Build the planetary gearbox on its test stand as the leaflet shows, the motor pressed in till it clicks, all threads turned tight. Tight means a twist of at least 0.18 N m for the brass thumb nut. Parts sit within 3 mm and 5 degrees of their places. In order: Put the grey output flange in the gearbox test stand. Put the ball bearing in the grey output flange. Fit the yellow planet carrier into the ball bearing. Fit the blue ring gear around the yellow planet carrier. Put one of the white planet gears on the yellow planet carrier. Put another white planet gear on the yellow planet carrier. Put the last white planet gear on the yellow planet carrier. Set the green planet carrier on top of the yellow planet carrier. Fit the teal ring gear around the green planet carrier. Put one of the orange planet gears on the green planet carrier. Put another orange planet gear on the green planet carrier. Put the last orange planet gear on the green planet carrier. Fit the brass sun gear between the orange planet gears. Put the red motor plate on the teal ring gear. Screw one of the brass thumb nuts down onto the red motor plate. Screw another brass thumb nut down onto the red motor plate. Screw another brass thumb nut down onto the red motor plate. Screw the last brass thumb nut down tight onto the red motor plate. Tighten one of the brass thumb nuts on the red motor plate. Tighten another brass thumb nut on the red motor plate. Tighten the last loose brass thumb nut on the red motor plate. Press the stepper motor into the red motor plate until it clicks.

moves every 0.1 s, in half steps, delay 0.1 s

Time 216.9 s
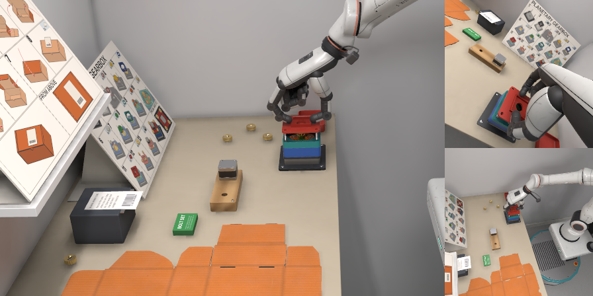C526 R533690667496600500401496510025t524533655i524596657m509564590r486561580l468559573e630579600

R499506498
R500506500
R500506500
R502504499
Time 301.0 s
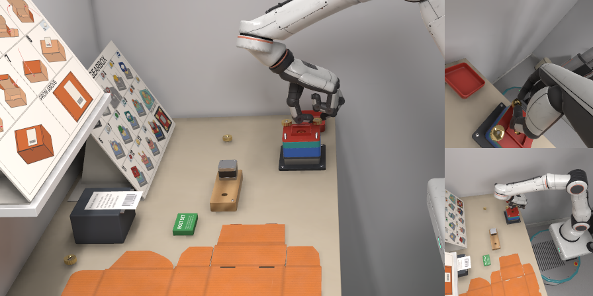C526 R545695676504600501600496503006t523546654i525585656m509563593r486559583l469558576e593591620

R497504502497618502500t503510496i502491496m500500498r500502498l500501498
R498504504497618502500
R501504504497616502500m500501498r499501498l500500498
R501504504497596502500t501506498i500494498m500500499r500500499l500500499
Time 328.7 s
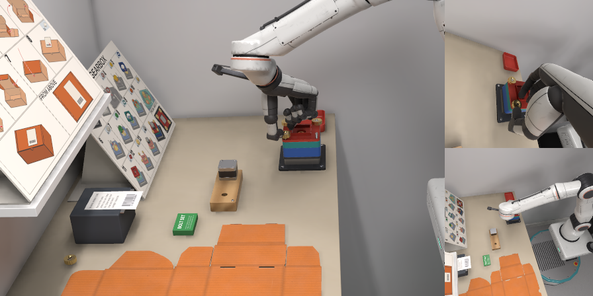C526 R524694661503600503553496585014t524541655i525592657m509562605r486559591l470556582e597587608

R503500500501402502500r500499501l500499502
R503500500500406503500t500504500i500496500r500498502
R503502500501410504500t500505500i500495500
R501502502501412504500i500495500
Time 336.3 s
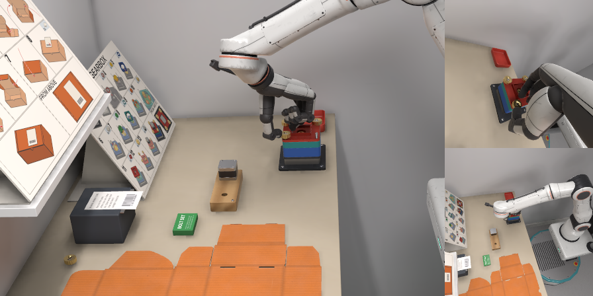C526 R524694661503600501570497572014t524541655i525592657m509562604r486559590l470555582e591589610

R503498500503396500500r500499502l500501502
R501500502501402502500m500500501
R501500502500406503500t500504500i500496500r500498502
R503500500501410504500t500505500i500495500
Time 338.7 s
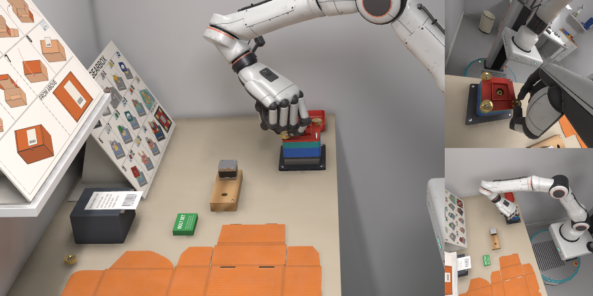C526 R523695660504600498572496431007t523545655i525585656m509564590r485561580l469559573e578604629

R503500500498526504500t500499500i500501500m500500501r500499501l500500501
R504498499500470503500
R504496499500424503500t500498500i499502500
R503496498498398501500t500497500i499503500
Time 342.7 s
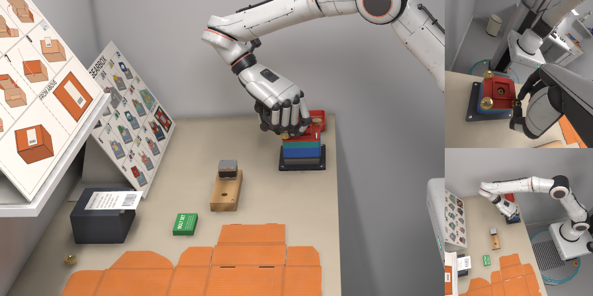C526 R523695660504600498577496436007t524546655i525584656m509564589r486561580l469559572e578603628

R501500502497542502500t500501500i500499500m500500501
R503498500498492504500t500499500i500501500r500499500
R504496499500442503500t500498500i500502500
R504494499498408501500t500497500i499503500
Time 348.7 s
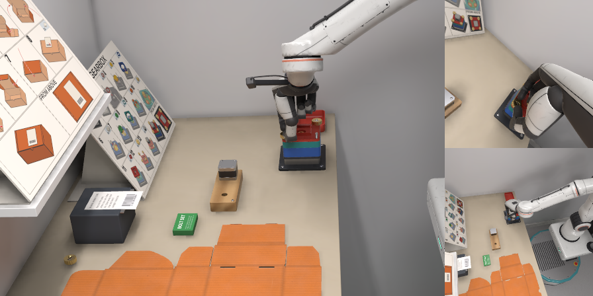C526 R525695661499600504501496600006t523545654i526585656m509562600r486557589l470556580e619580602

R496502498499600498500t502506498i500496499m500500497r500501497l500501498
R496502498498606497500m500500497r500501497l500501497
R496504498498610497500t503508497i501494498m500501497r500501497
R497504500497616500500t503509497m500501497r500501497l501501498
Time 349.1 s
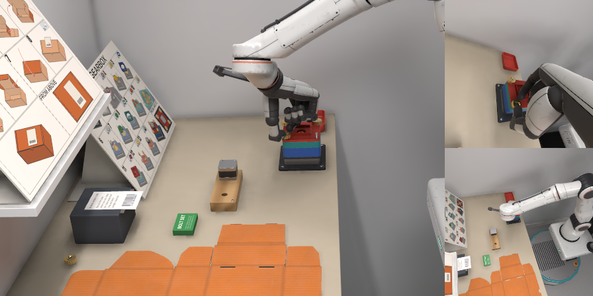C526 R525695660503600504570496571006t523546655i525584656m509562596r486558585l469558577e597587607

R497504500497618500500i501493497m500501497l501501498
R496504501497618500500t503510496m500500497r499501497l500501498
R497504502497618500500
R498504504496616501500i501491497m500501497r499501497l500500498
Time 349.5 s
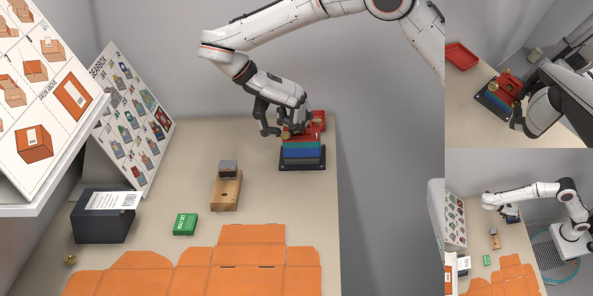C526 R524695659504600501599496491006t524546655i525585656m509563592r486559582l469559575e579599619

R500504503497612502500
R501504504497606502500i502492497
R502502503497576502500t501505498i501496498m500499500r500501500
R502502503498534504500t500501500i500501500m500499501r500500501l500500501
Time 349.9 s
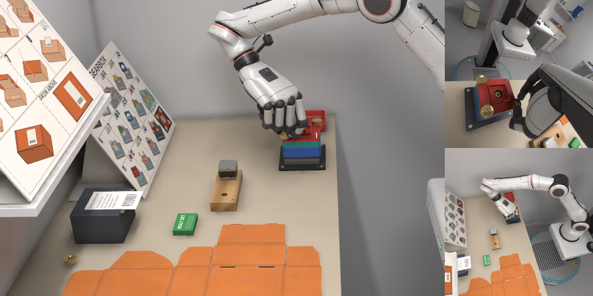C526 R523695660504600497562495422007t524546655i526584657m509564590r485560580l469559573e579604631

Rt501499500
R503500500t501498500i500502500m500500501
Rt500497500i499503500
Rt500496500i499504500
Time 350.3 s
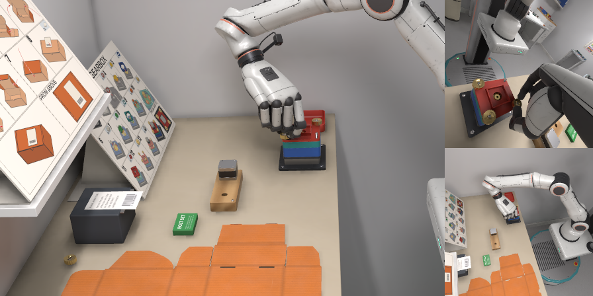C526 R523695660502600496556496417009t524545655i525586657m509563591r485560581l468559574e581603632

Ri499505500m500499506r500498504l501500502
Rm500500508r500498506l502496505
R503496500500478500500m500500509r500499504l502497505
R504494499500436500500m499499508r500500503l500499503
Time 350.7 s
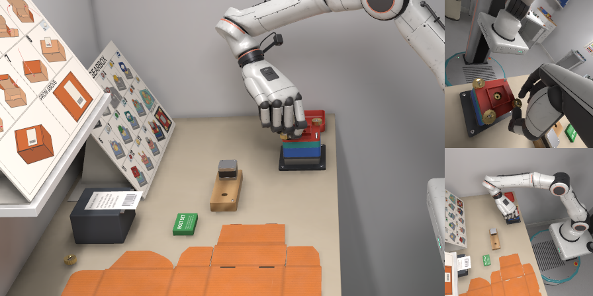C526 R523695660502600496558496418014t524541655i524591657m509563597r486558586l469556577e581603632

R504494495500406500500t500501500m499499506r500500503l500500502
R504496495502392499500m500500503l500500502
R503498498503384498500m500500502r500500503l501500502
R503498498503382498500r500500503l501500502
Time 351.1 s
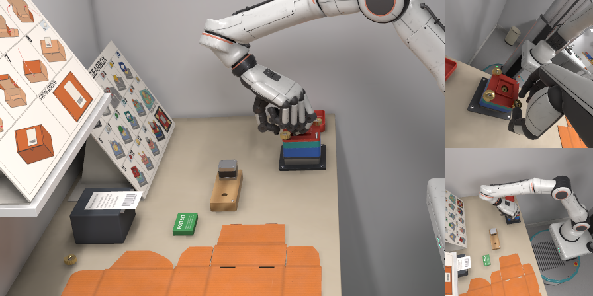C526 R524695660503600497597497476014t524542655i524592657m509562604r486558589l469556581e578602625

R504496499503382498500r500500503l501500502
R503496500503380498500r500500503l500500503
R503496500503382500500l500500502
R503496500503388500500r500499502
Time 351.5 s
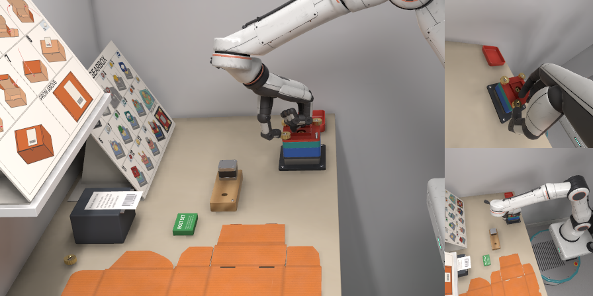C526 R524695660504600501579496561013t524542655i524592657m509561605r486558593l469556584e588592612

R503496500503392500500
R501498502503398500500
R503500500501406502500
R503500500500408503500t500505500i501495500
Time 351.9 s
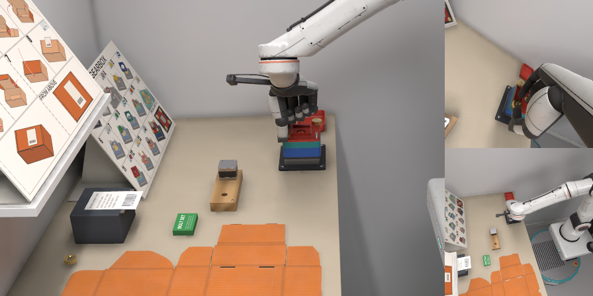C526 R524695661502600504513496599013t524542655i524592657m509561605r486557594l469556584e609582604

R501500502501410504500
R501500502501414504500i500495500
R503500500501442504500t500498500i500499500
R501498502501480504500t500500499i500498499m500501499r500500498
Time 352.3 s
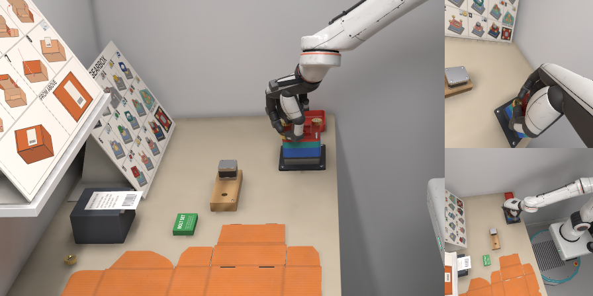C526 R524696662500600504450497587007t525545655i525587657m509561605r486557594l469556584e627579601

R500498500501526502500t500501498i500497498m500501497r500501496l501500497
R502500499500564500500t500504498i500495498m500500496r500500496l501501496
R500500497501584502500t500502501i500498501m500500502r500500501l501500501
R500500497500592500500t500501500i500500501
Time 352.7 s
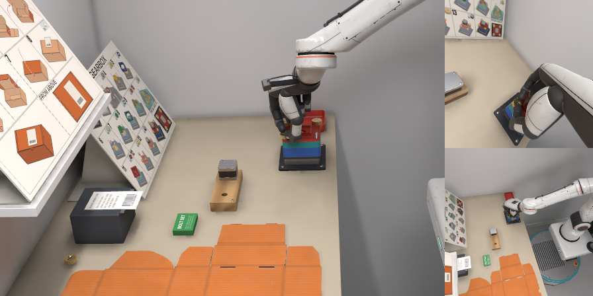C526 R524695662499600504475496597007t524545654i525585656m509562602r486557590l470556581e625579601

R500500497500594497500t501504499i501498499m500500501r500501500l500500501
R498502497500598497500m500500496r500501497l500500497
R498502497499602498500t501506498i500496498r500500496
R497502500498608497500i500496498m500500495r500500496l501501496
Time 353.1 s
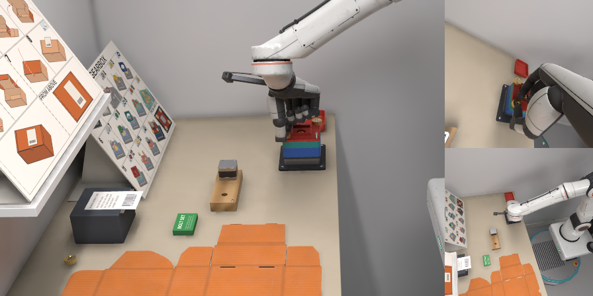C526 R525695661501600505545496589007t523545654i526585656m509562602r486558591l470556582e606583605

R497504500498614497500t502507498i501495498m500500496r500500496l501501497
R497504500497618500500i501495498m500500496r500501496l501501497
R497504500497618500500t503508498i501494498m500500496r500501496l500501497
R498504501497618500500t503508497i501493497m500501496l500501497
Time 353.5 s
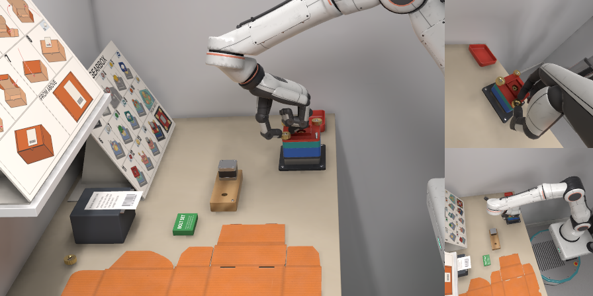C526 R524695660503600502597496524006t523546655i526585656m509562597r486558586l470557578e584594614

R498504501497618500500t503509497m500501496r499501497l500501497
R500504503496614501500
R500504503497610502500t502510496i501492496m500501497r500501497l500501498
R501504502497596502500t502507497i501494497r500501499
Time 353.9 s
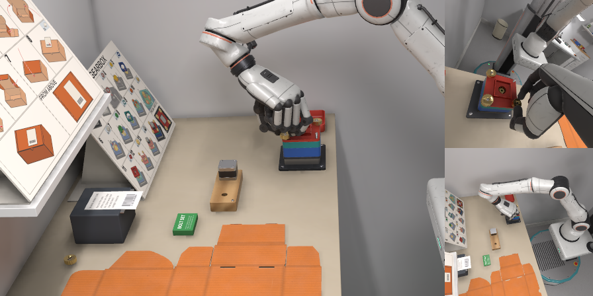C526 R523695660504600498581496441007t523546655i525585656m509563592r486559582l469558574e577603627

R501502502497556502500t501502499i501498499m500500501r500500501l500500501
R503500500497510502500t500499500i500501500
R504498499500456503500t501498500i500502500
R506494498500414503500t500497500i499503500
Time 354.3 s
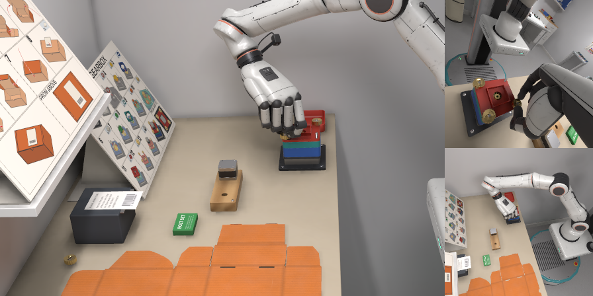C526 R523695660503600496561495421007t523545654i526586656m509563592r486559583l469559575e580603632

R504494495500394500500t500497500i499503500m500500501l501499500
R502496496502386499500t500497500i499504500m500499506r500499503l501498504
R503498498502382499500t501499500m500500508l501498505
R504496499503380498500m500500508r500497505l500500505
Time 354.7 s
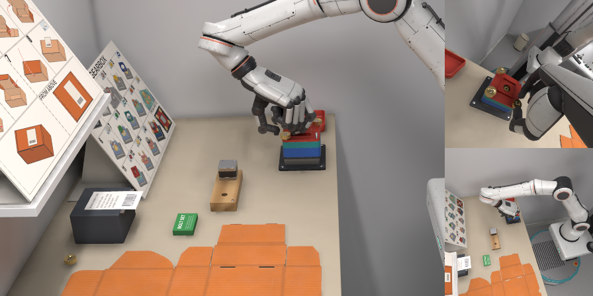C526 R524695660503600498599497489013t523542654i525590656m509562596r486558585l469557577e578601623

R506496501503382498500m500500507r500498505l500500504
R503496500503382498500m500500503
R501496502503386500500m500500503r500500503l500500502
R503496500503390500500r500501502l501500502
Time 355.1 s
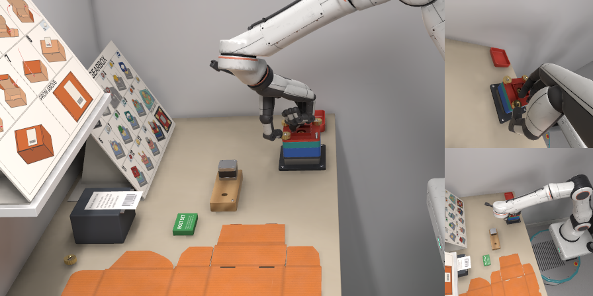C526 R524695661503600502571496570013t524542654i524592656m509562604r486556590l469557582e591590610

R503498500503396500500r500501502
R502500499501402502500r500501502l501499501
R501500502500406503500t500503500i500497500r500501502l500499501
R503500500500410503500t501505500i501496500
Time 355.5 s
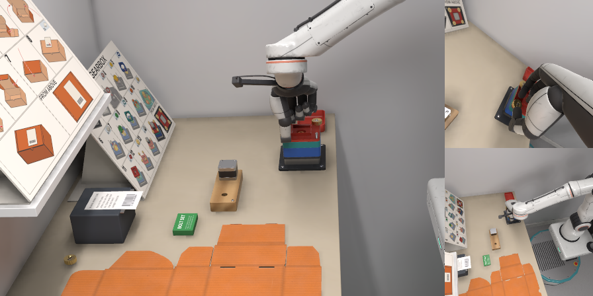C526 R524695661502600504502496600013t524542654i524592656m509562605r486557593l470556584e612581604

R502502499501412504500i501495500
R500500500501430504500t500498500i500495500
R501498502501464504500i500496500
R501498502500506503500t500501499i500498499m500500499r500500499l501500499
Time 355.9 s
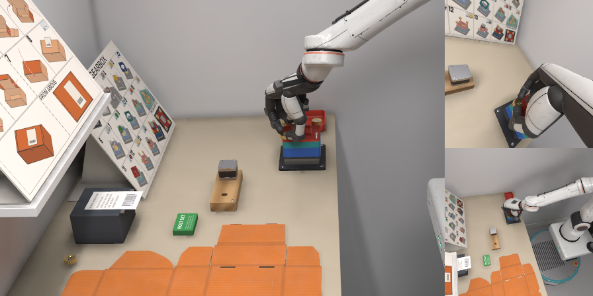C526 R524696662499600504447496585008t525544654i525587657m509562605r486557594l469556585e628579600

R502498499500552503500m500500497r500500496l501500497
R500500497501580502500t501505499i501497498m500500496l501500496
R500500497502590499500m500500496r500500496
R500500497500592497500i500497499m500500496r500501497l500501497
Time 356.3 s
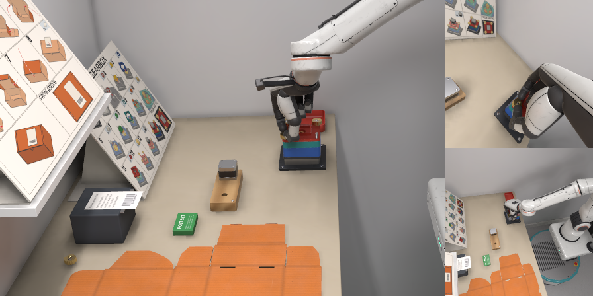C526 R524695661499600504486496599007t524546654i526585656m509562602r486557590l470556581e623580601

R499502498499594498500t500504499i500496499m500500496r500501497l500501497
R498502497499600498500t500506499m500500496r500501497l500501497
R498502497498606497500t501507498i501495498m500500496r499501497l500501497
R498504497498614497500t501508497i501494498r499501497
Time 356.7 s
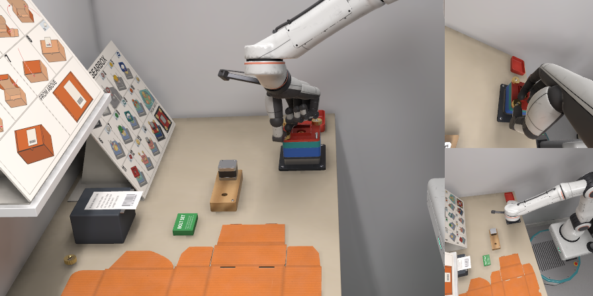C526 R524695661501600504555496583006t524546655i525585656m509562596r486558586l470557578e602584606

R499504498499618498500i501493497m500501497r499501497l500501498
R497504500497616500500t501509497i501492497m500501497r500501497l501501498
R497504500497618500500t502509496m500501497l501501498
R498504501497618500500t502510496i502491496r500501497l501501498
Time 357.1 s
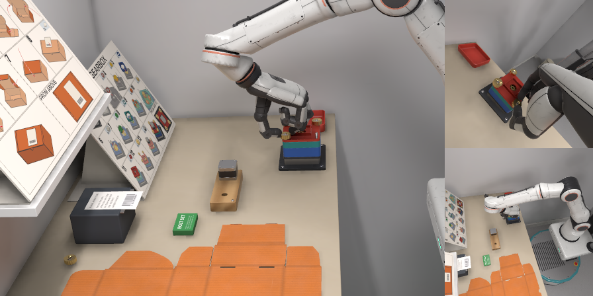C526 R524695660504600501599496511007t524546655i525585657m509563592r486559583l469559575e582596616

R498504501496618501500m500500498r500502498l500500498
R500504503497612502500
R500504503497604502500t501509496i501492496r500501499l500500499
R501502502497572502500t500504499i500496499
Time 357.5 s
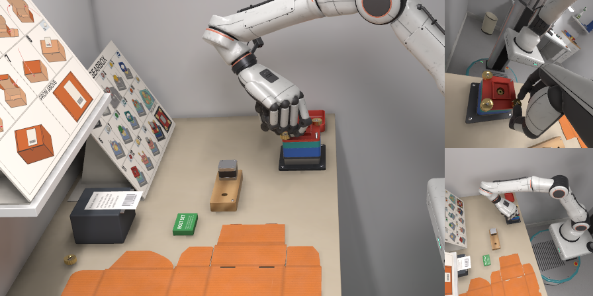C526 R523695660504600498573496432007t525546655i526585656m509563590r486561581l469559573e578604629

R501500502497532502500t500499500i500500501m500500501r500499500l500500501
Ri500501500
R503500500500500503500t501498500i500502500
Rt501497500i500503500
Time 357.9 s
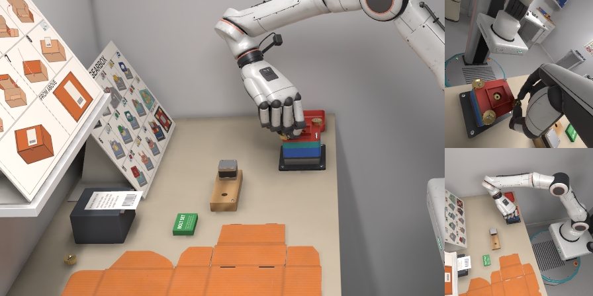C526 R523695660503600496556495417008t524545655i525585657m509563591r486560581l468559573e581603633

Rt500495500i499504500
Rt500497500i499504500m500499506r500497504l500500503
Rt500499500m500500508r500498509l501497507
R502498499i500502500m500500509l501498505
